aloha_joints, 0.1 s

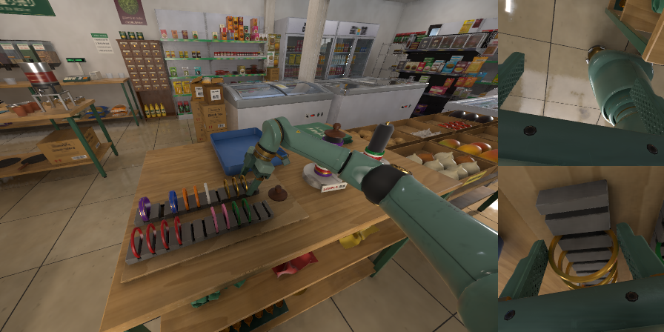R joints 90 36 -65 77 -120 98 94, 644 -170 46, 10 42 -90, -99 -2 -12, 71. L joints 168 68 -129 109 164 -130 84, 433 378 230, -1 0 -100, 0 -100 0, 110. Torso joints 189. Base. Head -20 34. Camera 220 -30 420, 78 -28 -56, -34 -94 0
[2.940, 1.190, -2.246, 1.906, 2.858, -2.273, 1.463, 1.00, 1.565, 0.633, -1.137, 1.348, -2.087, 1.706, 1.646, 0.64, 0.189, 0.000, 0.000, 0.000, -0.343, 0.591]

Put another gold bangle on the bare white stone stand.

[2.940, 1.190, -2.246, 1.906, 2.858, -2.274, 1.463, 1.00, 1.593, 0.636, -1.138, 1.353, -2.083, 1.734, 1.645, 0.55, 0.189, 0.000, 0.000, 0.000, -0.343, 0.591]
